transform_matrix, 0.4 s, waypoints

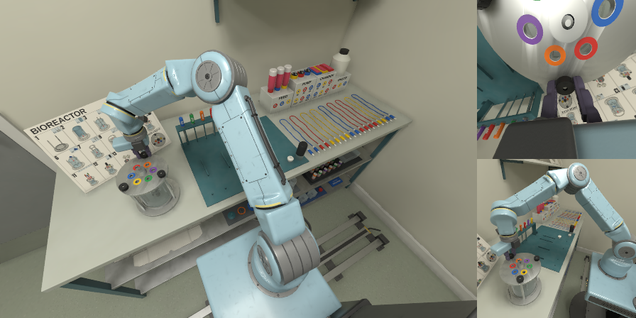R 560 249 189, 0 -1 -100, 12 99 -1, 24. Base. Camera 8 150 710, 56 -28 -78, -45 -90 0
matrix: -0.993 0.122 -0.002 0.560 0.122 0.993 -0.007 0.249 0.001 -0.007 -1.000 0.189; gripper: 0.024
base: 0.000 0.000 0.000

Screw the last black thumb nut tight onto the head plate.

matrix: -0.915 0.404 0.001 0.557 0.404 0.915 0.001 0.250 0.000 0.001 -1.000 0.188; gripper: 0.000
